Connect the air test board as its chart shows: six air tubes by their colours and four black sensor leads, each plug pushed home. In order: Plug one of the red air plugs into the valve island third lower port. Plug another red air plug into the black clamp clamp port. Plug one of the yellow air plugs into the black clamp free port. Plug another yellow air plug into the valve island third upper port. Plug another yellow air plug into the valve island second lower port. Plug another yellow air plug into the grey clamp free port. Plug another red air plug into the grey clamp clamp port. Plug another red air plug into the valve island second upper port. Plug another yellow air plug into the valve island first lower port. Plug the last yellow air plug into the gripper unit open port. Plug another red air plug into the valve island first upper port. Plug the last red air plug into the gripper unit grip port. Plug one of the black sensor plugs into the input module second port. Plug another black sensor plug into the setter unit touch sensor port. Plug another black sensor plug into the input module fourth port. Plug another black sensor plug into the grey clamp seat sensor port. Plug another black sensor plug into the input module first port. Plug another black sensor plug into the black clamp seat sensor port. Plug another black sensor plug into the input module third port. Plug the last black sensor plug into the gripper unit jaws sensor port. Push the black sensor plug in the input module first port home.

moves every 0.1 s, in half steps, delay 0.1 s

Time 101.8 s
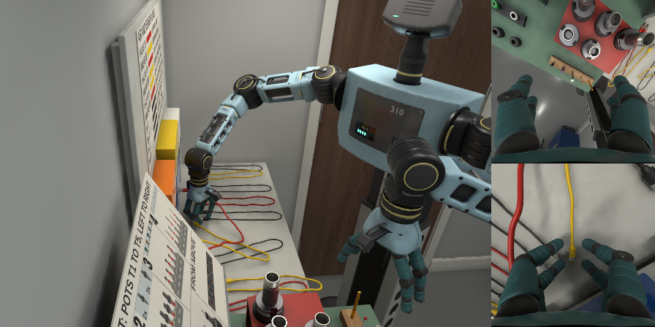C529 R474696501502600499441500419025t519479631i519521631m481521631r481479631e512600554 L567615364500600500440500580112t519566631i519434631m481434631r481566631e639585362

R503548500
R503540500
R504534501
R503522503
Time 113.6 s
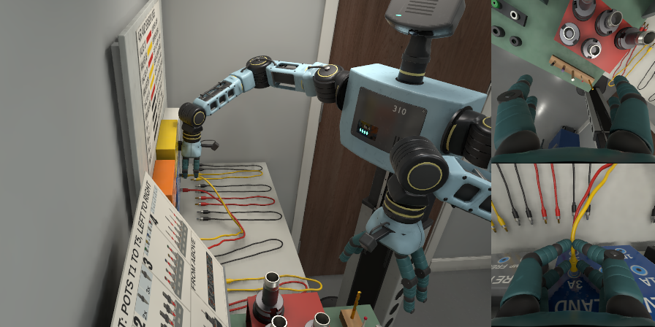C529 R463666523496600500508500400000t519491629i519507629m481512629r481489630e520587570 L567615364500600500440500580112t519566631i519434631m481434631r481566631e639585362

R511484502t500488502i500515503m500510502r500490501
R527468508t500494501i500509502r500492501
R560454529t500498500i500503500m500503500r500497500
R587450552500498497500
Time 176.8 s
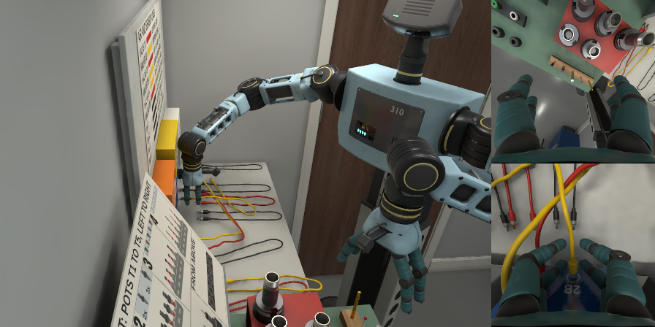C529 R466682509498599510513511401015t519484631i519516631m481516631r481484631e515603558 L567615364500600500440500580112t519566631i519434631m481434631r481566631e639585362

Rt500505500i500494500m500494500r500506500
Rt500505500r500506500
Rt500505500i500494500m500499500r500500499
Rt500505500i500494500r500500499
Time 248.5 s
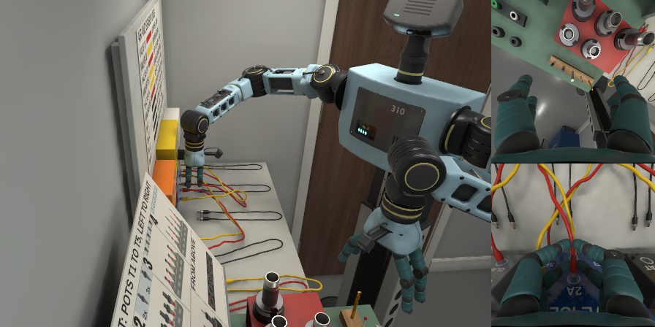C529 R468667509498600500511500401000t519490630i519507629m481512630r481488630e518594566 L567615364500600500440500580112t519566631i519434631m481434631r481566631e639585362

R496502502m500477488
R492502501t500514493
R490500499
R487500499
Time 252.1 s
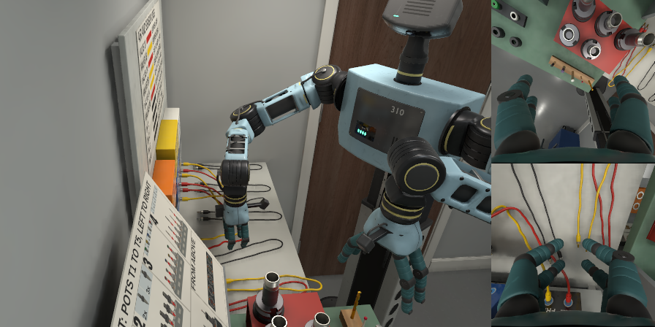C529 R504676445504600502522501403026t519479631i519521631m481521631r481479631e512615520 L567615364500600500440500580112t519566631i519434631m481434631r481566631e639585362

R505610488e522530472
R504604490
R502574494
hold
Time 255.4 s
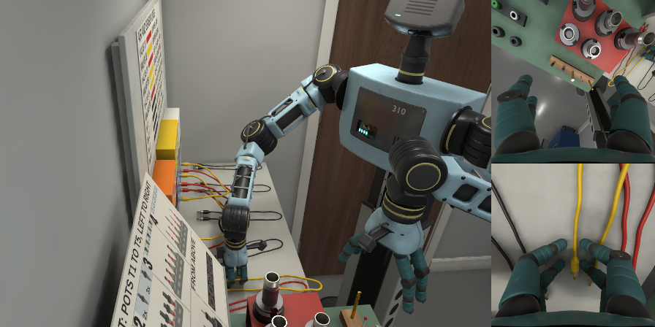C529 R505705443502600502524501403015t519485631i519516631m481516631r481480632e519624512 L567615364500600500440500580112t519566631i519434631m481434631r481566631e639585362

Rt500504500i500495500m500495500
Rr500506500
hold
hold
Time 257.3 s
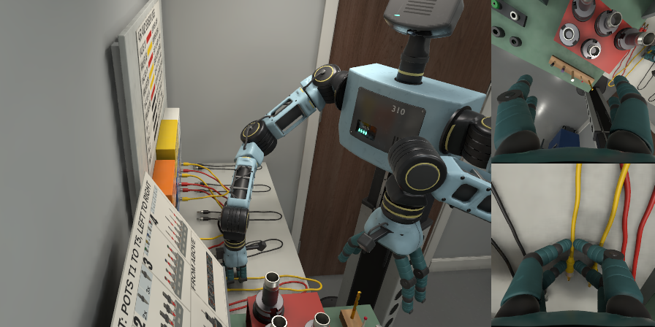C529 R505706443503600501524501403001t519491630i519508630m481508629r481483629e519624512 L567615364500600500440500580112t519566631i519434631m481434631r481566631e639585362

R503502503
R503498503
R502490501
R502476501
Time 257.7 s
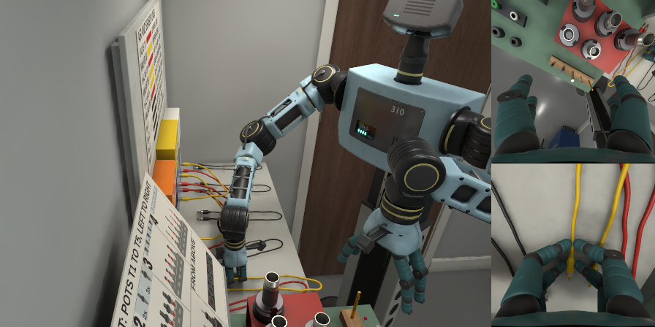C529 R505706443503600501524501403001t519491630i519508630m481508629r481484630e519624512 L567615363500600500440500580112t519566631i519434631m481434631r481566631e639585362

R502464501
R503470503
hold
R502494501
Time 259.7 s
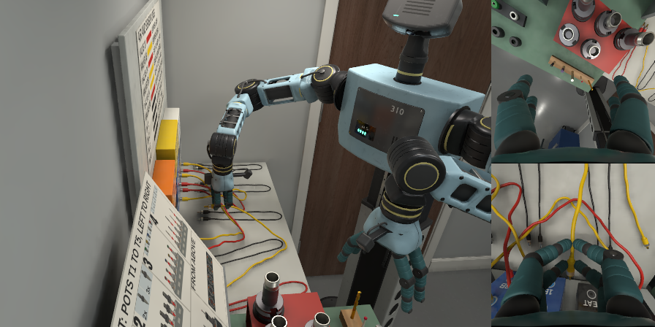C529 R491671487499600508523508403000t519491630i519507630m481508629r481485630e513603553 L567615364500600500440500580112t519566631i519434631m481434631r481566631e639585362

R440550551
R441548534r500521491
R444538518
R451524507
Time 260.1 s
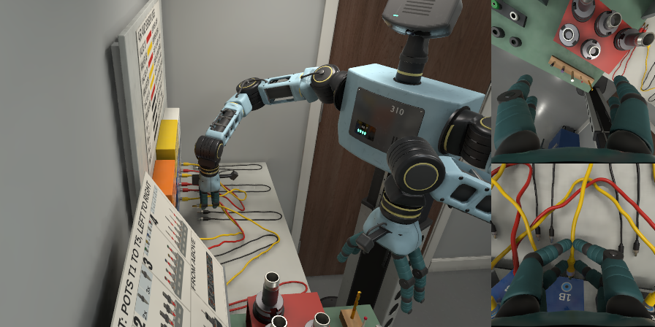C529 R480679495499599510522510403000t519491630i519507630m481508629r481485630e514603556 L567615364500600500440500580112t519566631i519434631m481434631r481566631e639585362

R457514500
R473506498r500521490
hold
R497500500
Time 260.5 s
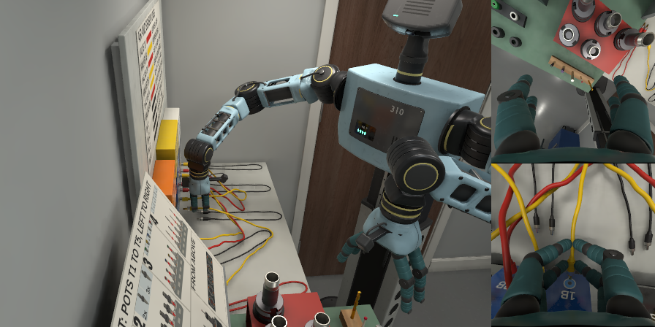C529 R473681495498599510522510403000t519491630i519507630m481508629r481485630e513605553 L567615364500600500440500580112t519566631i519434631m481434631r481566631e639585362

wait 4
R503498500
hold
hold
R501498498
R496498499500504500500
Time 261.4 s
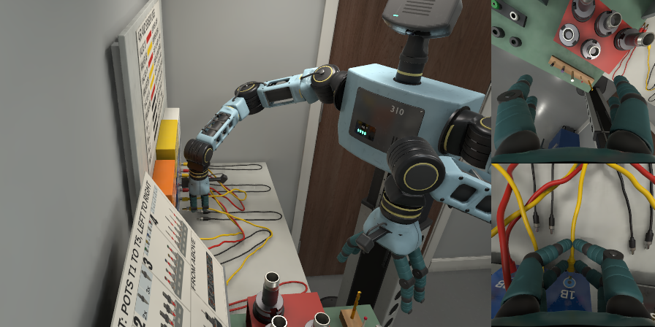C529 R473681495498599510522510403000t519491630i519507630m481508629r481485630e513605552 L567615364500600500440500580112t519566631i519434631m481434631r481566631e639585362

R491498498499508502500
R489500498499508502500
R489500498
R490502499
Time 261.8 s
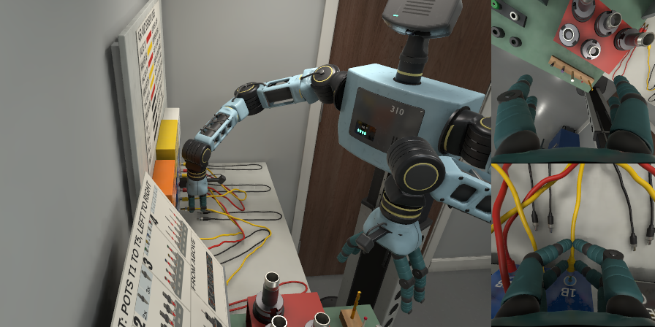C529 R471682495498599510518510402000t519491630i519507630m481508629r481485630e513605552 L567615364500600500440500580112t519566631i519434631m481434631r481566631e639585362

R490502499
R492500501
hold
hold
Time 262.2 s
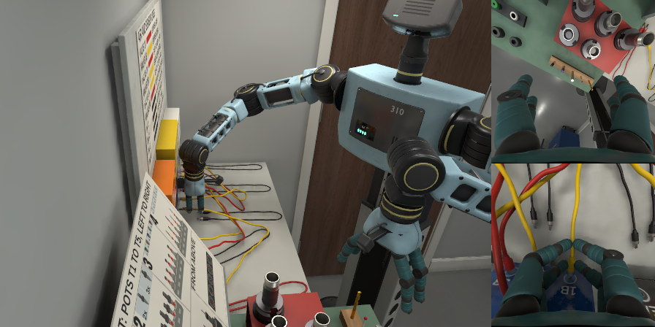C529 R470682495498600510518510402000t519491630i519507630m481508629r481485630e512606550 L567615364500600500440500580112t519566631i519434631m481434631r481566631e639585362

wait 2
R497500500t500514493i500478488m500479489r500522490
R494500500i500478487r500522489
R492500501
R490502499t500515493
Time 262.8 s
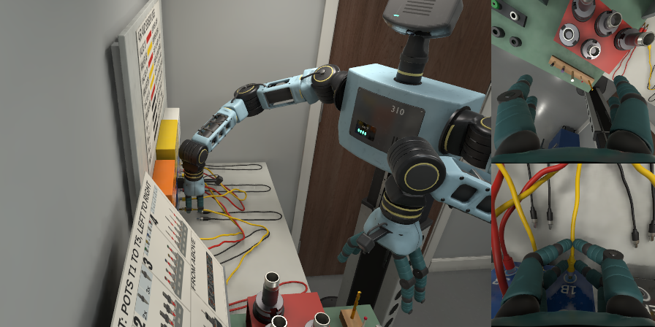C529 R469682494498599510518510402000t519492630i519507630m481509630r481485630e512606550 L567615364500600500440500580112t519566631i519434631m481434631r481566631e639585362

R487502499
R484502500502500501500
R482500500m500478488
R480502498
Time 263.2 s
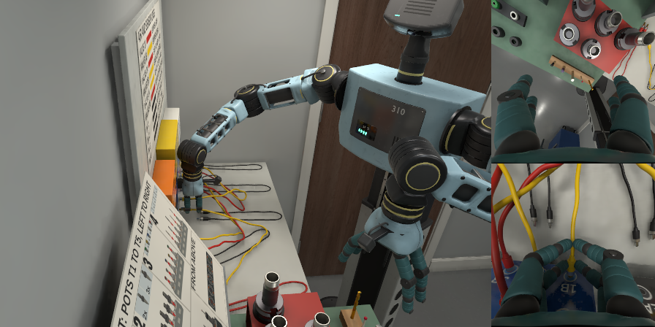C529 R468682494498599510518510402000t519492630i519507630m481509630r481485630e512606549 L567615364500600500440500580112t519566631i519434631m481434631r481566631e639585362

R479502500
R477502499
hold
R484502500
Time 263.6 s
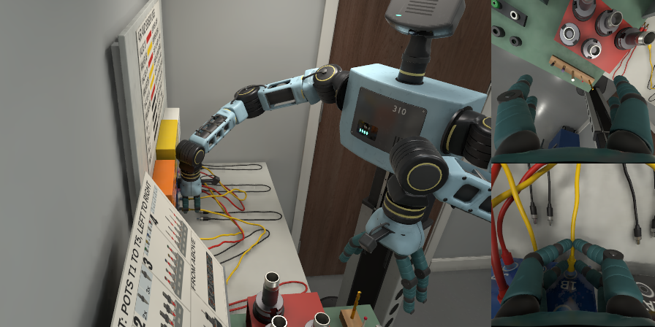C529 R467682494498599511518511402000t519492630i519507630m481508630r481485630e511607547 L568615364500600500440500580112t519566631i519434631m481434631r481566631e639585362

hold
hold
hold
R494500500t500512494i500480489m500481490r500520491
R502500501500500500500t500503497i500493495m500493496r500510496
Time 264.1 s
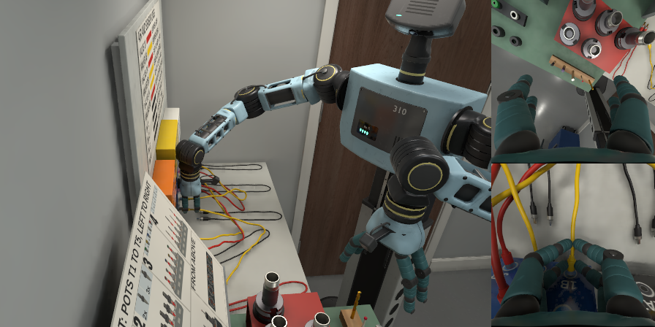C529 R467682494498599511518511402000t519492630i519507630m481508630r481485630e511607547 L568615364500600500440500580112t519566631i519434631m481434631r481566631e639585362

R502500501t500492500i500508500m500507500r500498500
R502498501t500488501i500513501m500512501r500494501
R510486501t500487502i500515502m500513502r500494501
R526470501500498500500t500493501i500510501r500495501
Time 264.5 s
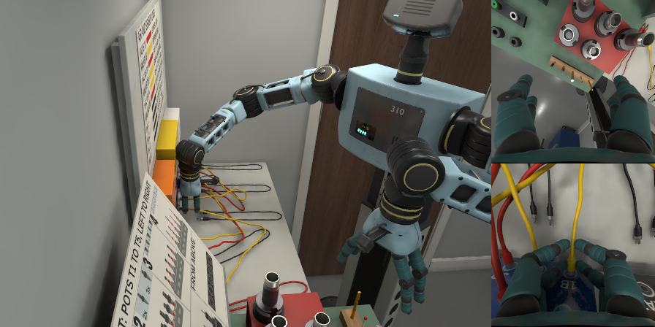C529 R466682494498599511517511402015t519484630i519515630m481515630r481482630e511606548 L566616364500600500440500580112t519566631i519434631m481434631r481566631e639585362

R552452495500492500500i500504501m500504501
R580442485498486499500r500499500e504472532
R600440462497474497500m500499500r500501500
R607444442495464496500r500501500
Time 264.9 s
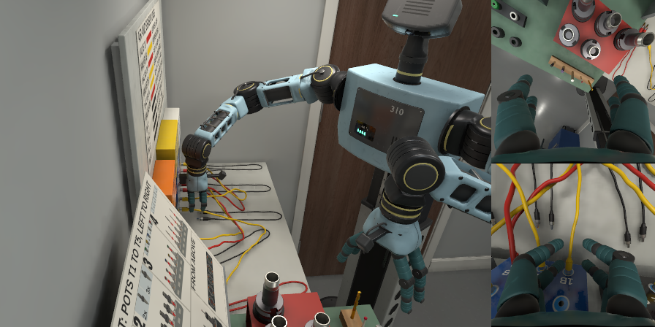C529 R476674492497599510523511403026t519479631i519521631m481521631r481478631e512602554 L567615364500600500440500580112t519566631i519434631m481434631r481566631e639585362

R595456413497450495500
R578472390497438492500
R559484369495428490500
R546496362495426490500
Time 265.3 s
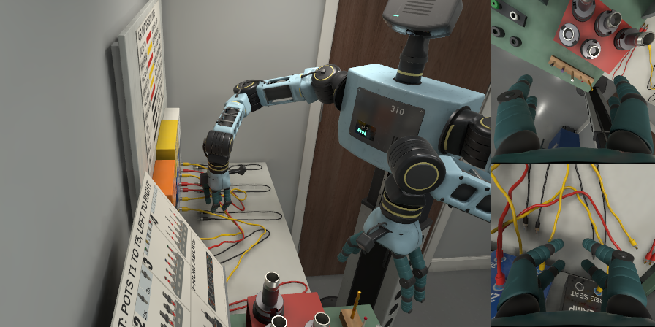C529 R490667480497600507546508412026t519479631i519521631m481520631r481479631e511603549 L567615364500600500440500580112t519566631i519434631m481434631r481566631e639585362

R538508363495428493500
R534526373495434493500
R528550395497444495500
R522572421498458496500
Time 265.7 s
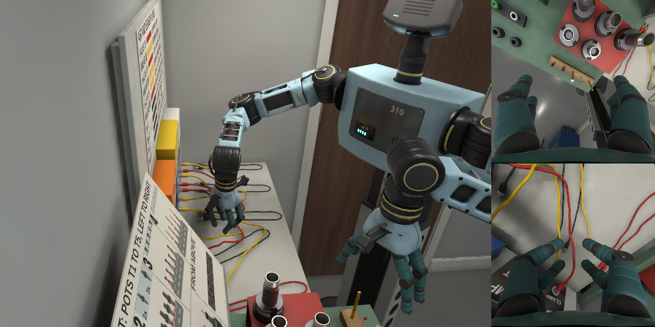C529 R497669454500600505582502443026t519479631i519521631m481520631r481479631e509610525 L567615363500600500440500580112t519566631i519434631m481434631r481566631e639585362

R515586447497472497500
R511594467497482500500e520528453
R506598478497490500500
R505594486497492500500
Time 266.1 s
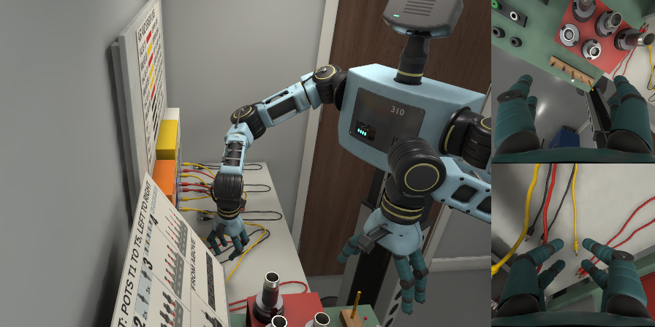C529 R500682444502600505590500457026t519479631i519521631m481520631r481479631e512614516 L567615363500600500440500580112t519566631i519434631m481434631r481566631e639585362

R504566493
R501534498
hold
hold
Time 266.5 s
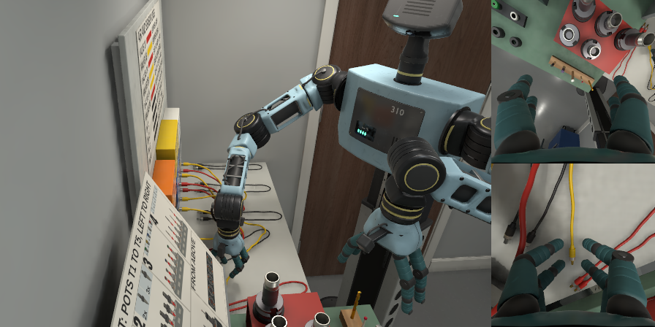C529 R500694442502600504592500460026t519479631i519521631m481520631r481479631e515617512 L567615363500600500440500580112t519566631i519434631m481434631r481566631e639585362

hold
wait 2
R500500503
hold
hold
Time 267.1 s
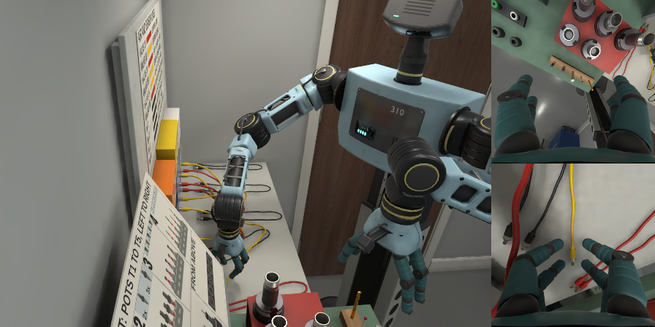C529 R500695442502600503592500460026t519479631i519521631m481520631r481479631e515618512 L567615363500600500440500580112t519566631i519434631m481434631r481566631e639585362

R500522503
R499542502
R499552502
R499548502
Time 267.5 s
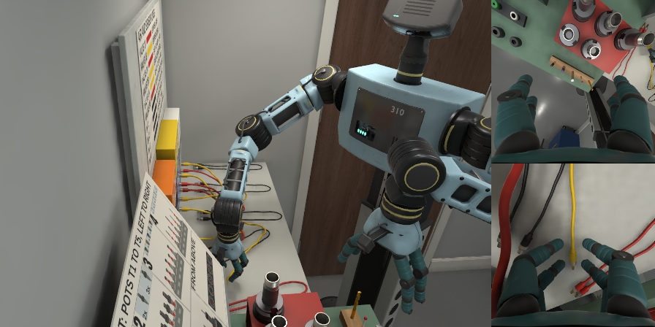C529 R500699442502600504592500460026t519479631i519521631m481520631r481479631e516619511 L567615364500600500440500580112t519566631i519434631m481434631r481566631e639585362

R500542503
R502534504
R502520504
R502516504
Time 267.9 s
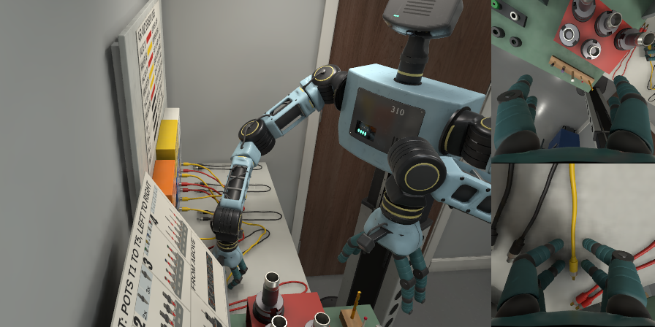C529 R500705442502600503592500460026t519479631i519521631m481520631r481479631e518621508 L567615364500600500440500580112t519566631i519434631m481434631r481566631e639585362

hold
Rm500501501
hold
Rr500501501
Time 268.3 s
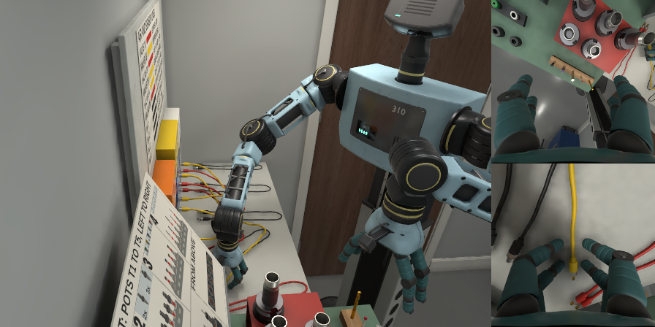C529 R500706442501600502592500460026t519479631i519521631m481520630r481479630e518621508 L567615364500600500440500580112t519566631i519434631m481434631r481566631e639585362

Rt500510501i500494500m500491501r500510501
hold
Rt500505500m500496500
Rt500503500i500494500m500494500r500506500
Rm500494499r500507499
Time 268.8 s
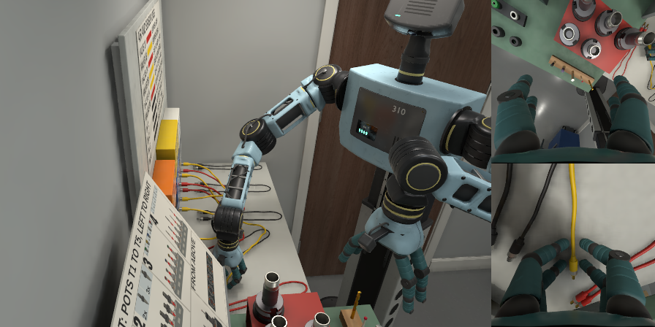C529 R499705442501600502592500460012t519488632i519516631m481517632r481482632e518621509 L567615364500600500440500580112t519566631i519434631m481434631r481566631e639585362

Rt500505498i500495498m500493498r500506498
Rt500509496i500489495m500487495r500514495
Rt500512494i500483491m500481491r500521491
Rt500511495m500483492r500520492
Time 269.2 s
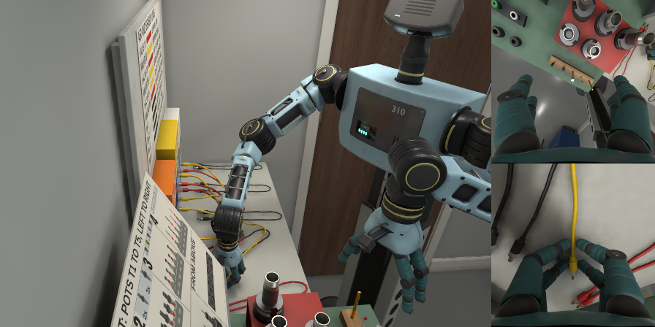C529 R499706442500600502591501460003t519491630i519510630m481512630r481485630e518621509 L567615364500600500440500580112t519566631i519434631m481434631r481566631e639585362

Rm500484493
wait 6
R507510504
R507506504
R506500502
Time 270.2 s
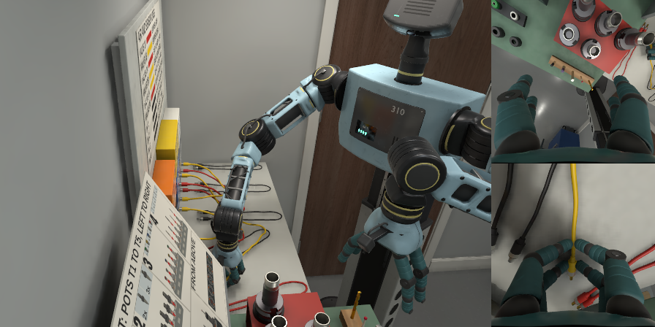C529 R499706442500600502591501460001t519492630i519510629m481510629r481486629e518621509 L567615364500600500440500580112t519566631i519434631m481434631r481566631e639585362

R506496502
R505484504
R505470504
R503466503
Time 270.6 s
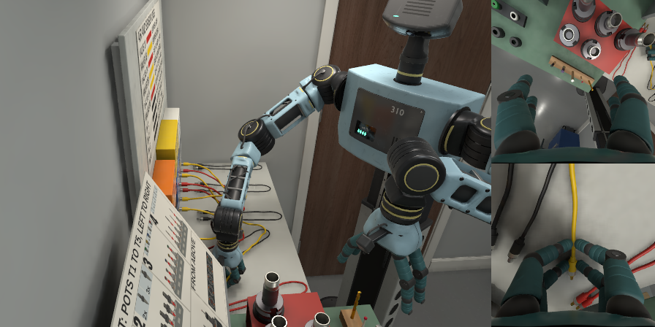C529 R500705442501600503592500460001t519492630i519509629m481511630r481487630e517621510 L567615363500600500440500580112t519566631i519434631m481434631r481566631e639585362

R500476503
hold
hold
hold
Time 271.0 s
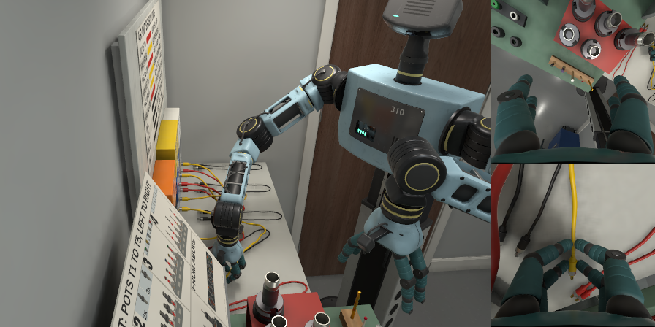C529 R500701442501600503592500460001t519492630i519509629m481511630r481487630e517620510 L567615364500600500440500580112t519566631i519434631m481434631r481566631e639585362

R500456506500506500500t500512495i500483492m500482492r500520491
R499412510500514500500t500513494i500482490m500480490r500522489
R498380514499524502500i500481490e466458539
R497368519499532502500m500479489
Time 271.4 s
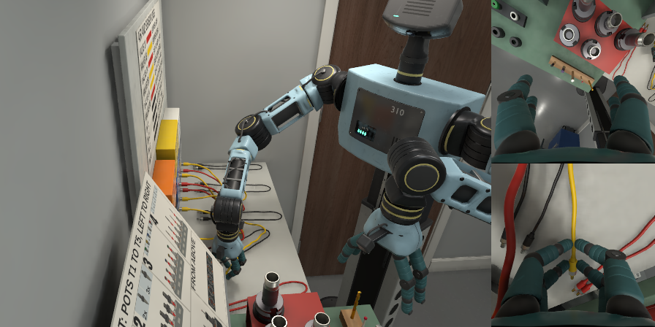C529 R499695442502600503590500457001t519493630i519510630m481512630r481488630e515618513 L567615363500600500440500580112t519566631i519434631m481434631r481566631e639585362

R496360526499544502500
R495354533499558502500
R495348539499570502500
R494348543499578502500
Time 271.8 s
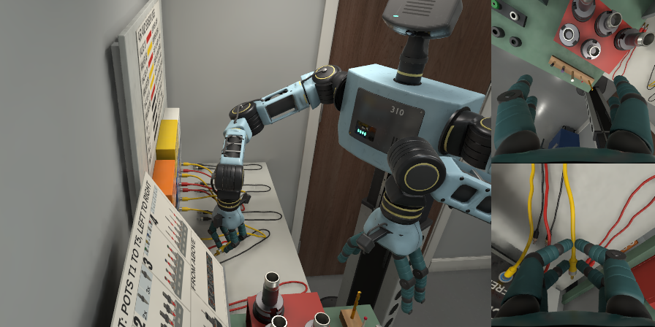C529 R499671446500600501577501437001t519493630i519510630m481511630r481488630e509610521 L567615364500600500440500580112t519566631i519434631m481434631r481566631e639585362

R487352545499580502500
R475366544499578502500
R453406536499566502500
R432448526502550501500
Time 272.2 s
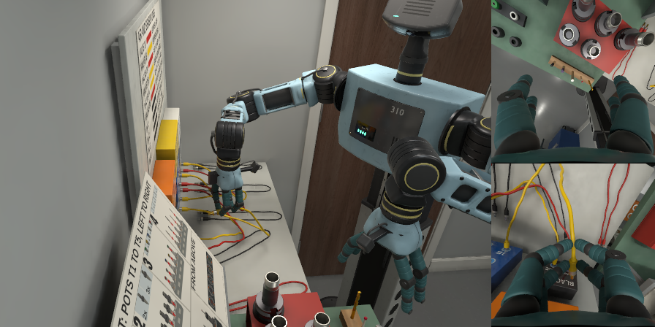C529 R496646453499600499541500409001t519493630i519509629m481511630r481488630e506603528 L567615364500600500440500580112t519566631i519434631m481434631r481566631e639585362

R426482515502532501500
R430500507
R441508501
R453510499499502502500
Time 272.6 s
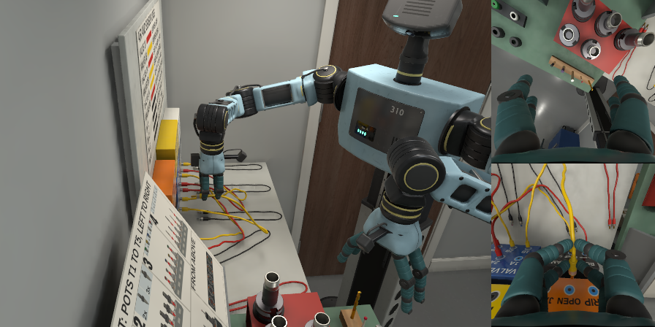C529 R483640456499600500519500402001t519493630i519509629m481511630r481488630e505600528 L567615364500600500440500580112t519566631i519434631m481434631r481566631e639585362

R470506498
R486502501
hold
hold
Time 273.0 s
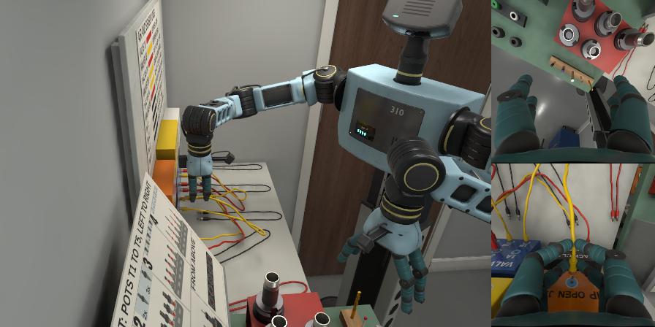C529 R478642455498600500518500402001t519493630i519509629m481511630r481488630e505600527 L567615364500600500440500580112t519566631i519434631m481434631r481566631e639585362

hold
hold
hold
hold
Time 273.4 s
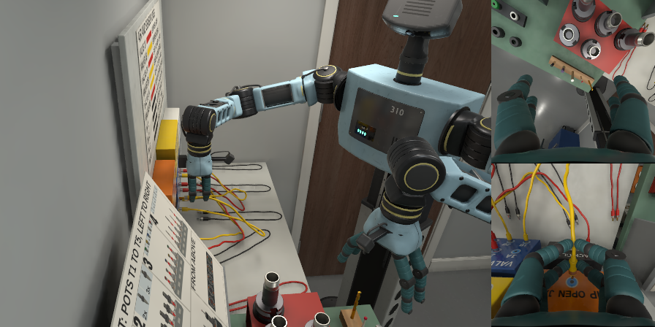C529 R478642455498600499518500402001t519493630i519509630m481511630r481488630e505600527 L567615364500600500440500580112t519566631i519434631m481434631r481566631e639585362

hold
R499498502
R494498500500502500500
R490496499t500513494
R487498499
R489502501
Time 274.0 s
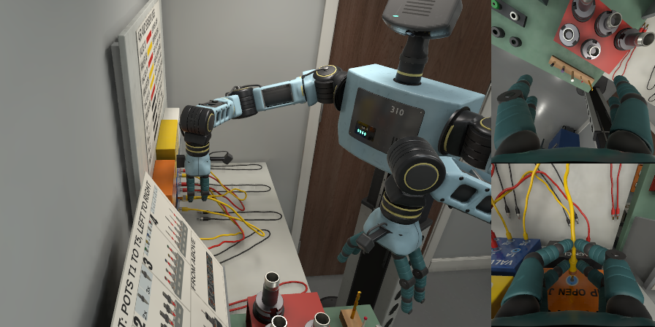C529 R476641455498600500518500402001t519493630i519510630m481511630r481488630e505600526 L567615364500600500440500580112t519566631i519434631m481434631r481566631e639585362

R489504501
R492502501
R492500501
hold
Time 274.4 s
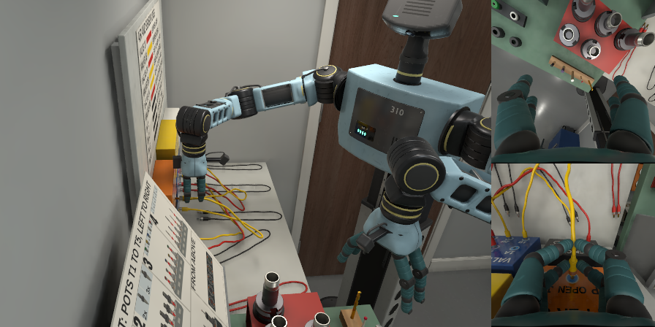C529 R474642455498600500518500402001t519493630i519510630m481512630r481488630e505600525 L567615364500600500440500580112t519566631i519434631m481434631r481566631e639585362

hold
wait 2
Rt500514493i500479489m500478489r500523489
R496502502m500477488r500523488
R492502501
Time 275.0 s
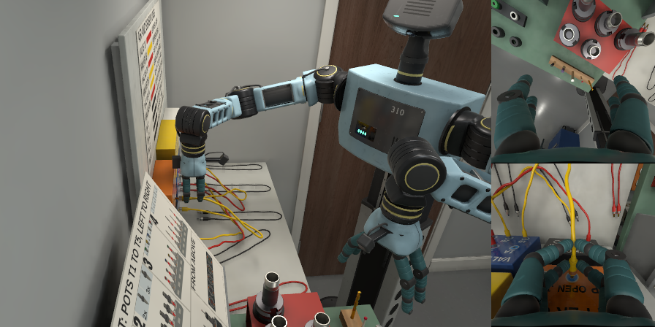C529 R474642455498600500518500402000t519493630i519510630m481512630r481488630e505600525 L567615364500600500440500580112t519566631i519434631m481434631r481566631e639585362

R489502501i500479488
R484502500
R484502500
R482502500
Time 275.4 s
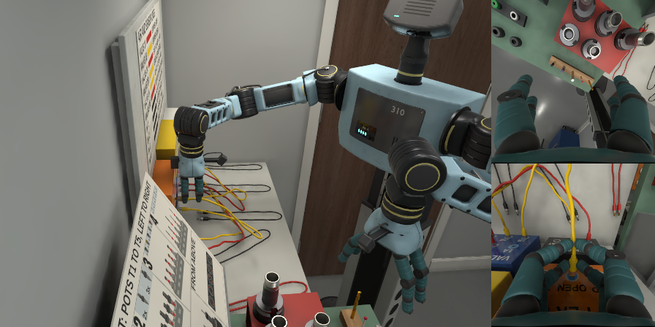C529 R473642455498600500518500402000t519493630i519510630m481512630r481488630e505600524 L567615364500600500440500580112t519566631i519434631m481434631r481566631e639585362

R479502500
R477502501
R479504500
R482504500
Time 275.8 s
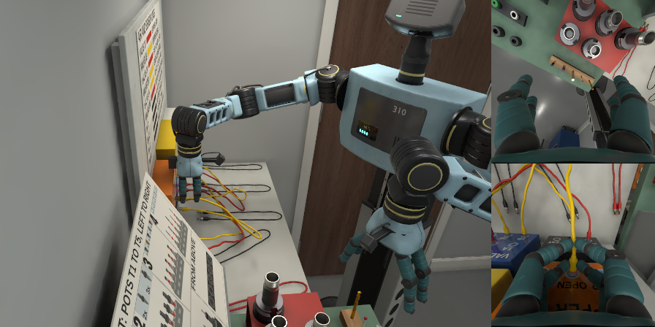C529 R471642454498600500518500402000t519493630i519510630m481511630r481488630e505599522 L568615364500600500440500580112t519566631i519434631m481434631r481566631e639585362

hold
hold
R483504501
hold
hold
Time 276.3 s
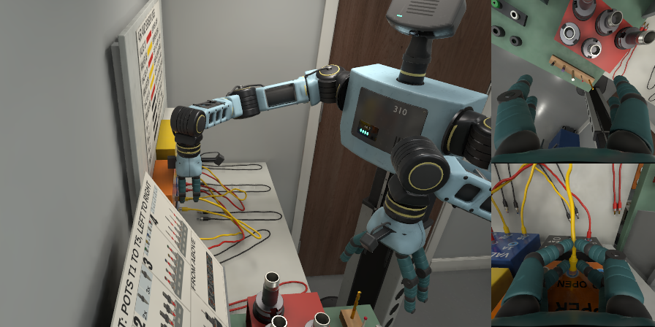C529 R471642454498600500518500402000t519493630i519510630m481511630r481488630e505599522 L568615364500600500440500580112t519566631i519434631m481434631r481566631e639585362

R493502502e497492503
R500500503t500507496i500486493m500484493r500516493
R500500503500500500500t500496500i500500499m500498499r500502499
R502498501t500487501i500510501m500508501r500492501
R510486504t500486502i500512502m500509501r500491501
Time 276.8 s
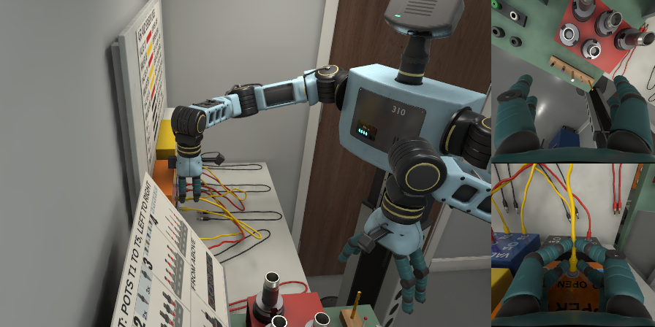C529 R471642454498600500518500402003t519491630i519510630m481512630r481487630e505598523 L567615363500600500440500580112t519566631i519434631m481434631r481566631e639585362

R526470504i500511502m500510501r500491501
R565456499498498499500t500496501i500505501m500505501r500495501
R598454488498494499500m500502500r500499500
R614482464498490496500
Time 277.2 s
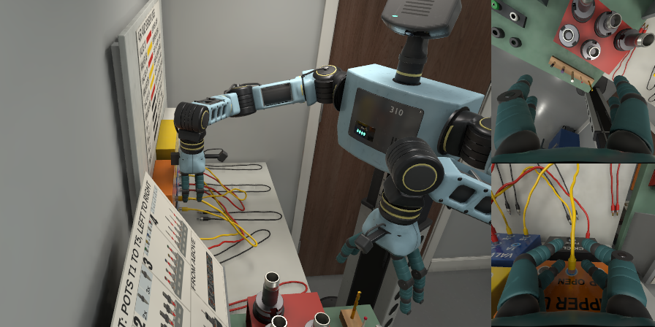C529 R475638454498600499518500402025t519479631i519520631m481521631r481479631e504598525 L566615363500600500440500580112t519566631i519434631m481434631r481566631e639585362

R608520438497486495500
R578566417498482493500
R548598406497482492500
R525616405497482492500
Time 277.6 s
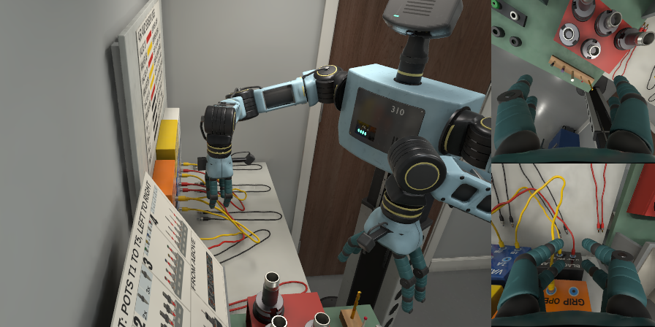C529 R494642443500600498526498404025t519479631i519520631m481521631r481479631e507603516 L567615364500600500440500580112t519566631i519434631m481434631r481566631e639585362

R516622405495482493500
R514620414494482495500
R512616426494484498500
R509610441494488500500
